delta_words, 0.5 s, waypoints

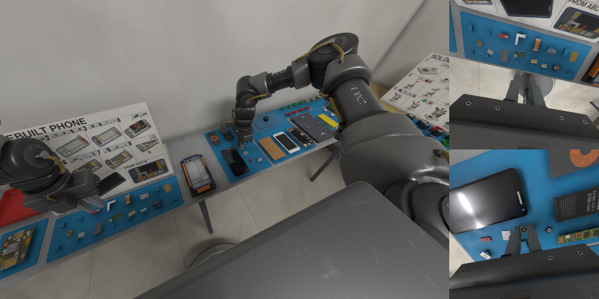R 78 548 482, 0 100 0, -38 0 93, 14. L -360 415 147, 0 100 0, 91 0 42, 18. Base. Camera 563, 0 77 64, 100 0 0

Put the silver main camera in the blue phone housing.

R left 70 up 35 near 28 ccw 1 close 2 B500500500
